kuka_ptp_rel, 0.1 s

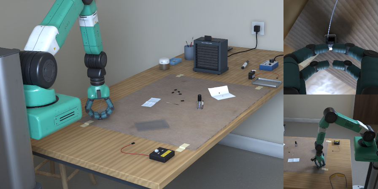R joints -14 54 114 0 12 60, 483 107 13, 0 0 -100, 69 -72 0, 6, tips 18 -11 133, 18 11 133, -18 11 131, -18 -11 130. Torso joints 804. Camera -916 -1122 752, 77 55 -33, 57 -82 -4

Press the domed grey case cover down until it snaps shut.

PTP_REL {A1 -0.01, A2 -1.06, A3 0.25, A4 -0.01, A5 0.81, A6 0.02}
GRIP(9.0)
SET_thumb({thumb_x 0.0, thumb_y -1.3, thumb_z -0.6})
SET_index({index_x 0.0, index_y 2.1, index_z -0.8})
SET_middle({middle_x 0.0, middle_y 1.8, middle_z 0.8})
SET_ring({ring_x 0.0, ring_y -2.7, ring_z 0.3})
